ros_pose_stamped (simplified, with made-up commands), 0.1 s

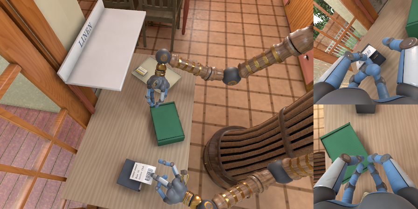R 780 -58 160, 10 58 -81, 59 -69 -42, 20, tips 0 -19 179, 20 0 179, 0 20 179, -21 0 179. L 734 348 154, 88 -40 -26, -41 -91 1, 31, tips 0 77 179, 7 0 173, 0 26 113, -9 0 174. Base. Camera 673 438 1079, 9 -47 -88, -99 -13 -3
right_pose: {position: {x: 0.7798, y: -0.0582, z: 0.1598}, orientation: {x: -0.908, y: -0.284, z: -0.143, w: 0.274}}
right_gripper: {position: 0.0197}
right_thumb: {thumb_x: 0.0000, thumb_y: -0.0195, thumb_z: 0.1790}
right_index: {index_x: 0.0197, index_y: 0.0001, index_z: 0.1788}
right_middle: {middle_x: 0.0001, middle_y: 0.0198, middle_z: 0.1788}
right_ring: {ring_x: -0.0207, ring_y: -0.0001, ring_z: 0.1793}
left_pose: {position: {x: 0.7335, y: 0.3482, z: 0.1542}, orientation: {x: 0.775, y: -0.163, z: 0.596, w: 0.130}}
left_gripper: {position: 0.0315}
left_thumb: {thumb_x: 0.0000, thumb_y: 0.0768, thumb_z: 0.1787}
left_index: {index_x: 0.0070, index_y: 0.0003, index_z: 0.1732}
left_middle: {middle_x: -0.0001, middle_y: 0.0258, middle_z: 0.1133}
left_ring: {ring_x: -0.0090, ring_y: -0.0004, ring_z: 0.1745}
base: {forward: 0.0000, left: 0.0000, turn_left: 0.000}

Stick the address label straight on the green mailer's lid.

right_pose: {position: {x: 0.7794, y: -0.0575, z: 0.1602}, orientation: {x: -0.908, y: -0.284, z: -0.143, w: 0.273}}
right_gripper: {position: 0.0156}
right_thumb: {thumb_x: 0.0000, thumb_y: -0.0185, thumb_z: 0.1790}
right_index: {index_x: 0.0188, index_y: 0.0001, index_z: 0.1788}
right_middle: {middle_x: 0.0001, middle_y: 0.0188, middle_z: 0.1788}
right_ring: {ring_x: -0.0187, ring_y: 0.0000, ring_z: 0.1793}
left_pose: {position: {x: 0.7256, y: 0.3265, z: 0.1604}, orientation: {x: 0.776, y: -0.151, z: 0.600, w: 0.125}}
left_gripper: {position: 0.0320}
left_thumb: {thumb_x: 0.0000, thumb_y: 0.0770, thumb_z: 0.1781}
left_index: {index_x: 0.0032, index_y: 0.0003, index_z: 0.1707}
left_middle: {middle_x: -0.0001, middle_y: 0.0256, middle_z: 0.1137}
left_ring: {ring_x: -0.0040, ring_y: 0.0001, ring_z: 0.1713}
base: {forward: 0.0002, left: 0.0000, turn_left: -0.001}
